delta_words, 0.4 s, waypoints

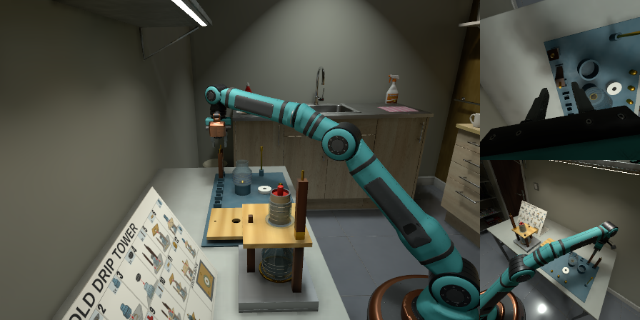R -100 372 1269, 0 100 0, 100 0 1, 44. Camera 562, -1 33 94, 100 2 0

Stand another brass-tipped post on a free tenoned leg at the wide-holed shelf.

R right 1 down 64
